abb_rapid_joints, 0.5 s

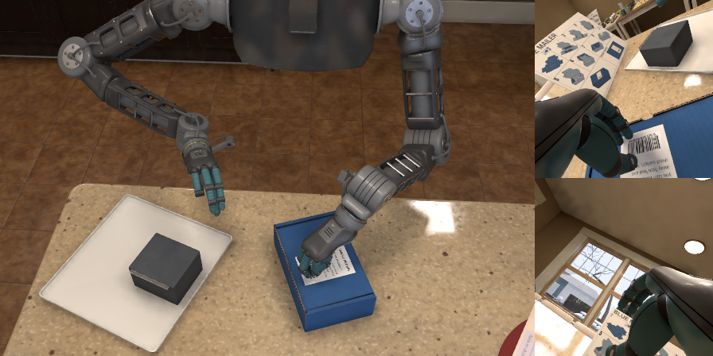R joints 4 66 -45 138 -59 -44 104, 463 -158 224, 80 27 -53, 50 16 85, 52, tips 15 13 124, 24 80 125, 6 81 125, -10 40 66. L joints 19 13 -25 107 -144 82 161, 508 56 104, 2 -2 -100, -60 80 -3, 20, tips 15 -29 125, 24 -64 126, 6 -64 125, -10 -40 66. Torso joints 486. Base. Camera 1222 31 1150, -67 -7 -74, -8 100 -2
T_ROB_R: MoveAbsJ [3.9,66.1,-45.1,138.2,-59.0,-44.0,103.6], vmax, fine, tool0;
T_ROB_R: g_MoveTo 52.3;
T_ROB_R: Set_thumb [15.1,13.0,124.1];
T_ROB_R: Set_index [24.1,79.8,125.1];
T_ROB_R: Set_middle [5.9,80.8,125.1];
T_ROB_R: Set_ring [-9.8,39.9,66.3];
T_ROB_L: MoveAbsJ [19.5,13.5,-24.9,107.4,-144.1,82.0,161.0], vmax, fine, tool0;
T_ROB_L: g_MoveTo 20.1;
T_ROB_L: Set_thumb [15.5,-29.2,124.8];
T_ROB_L: Set_index [24.0,-64.4,125.6];
T_ROB_L: Set_middle [6.2,-64.2,125.0];
T_ROB_L: Set_ring [-10.4,-40.3,66.5];
Set_torso [485.5];
Set_base [0.0,0.0,0.0];

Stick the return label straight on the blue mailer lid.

T_ROB_R: g_MoveTo 52.2;
T_ROB_R: Set_thumb [15.3,12.8,124.0];
T_ROB_R: Set_index [24.1,79.9,125.1];
T_ROB_R: Set_ring [-9.9,39.9,66.4];
T_ROB_L: MoveAbsJ [18.8,13.2,-25.5,106.0,-144.8,79.9,160.3], vmax, fine, tool0;
T_ROB_L: g_MoveTo 21.0;
T_ROB_L: Set_thumb [15.4,-29.0,124.0];
T_ROB_L: Set_index [24.0,-64.6,125.6];
T_ROB_L: Set_middle [6.2,-64.4,125.1];
T_ROB_L: Set_ring [-10.4,-40.3,66.6];
Set_base [0.1,-0.1,0.0];
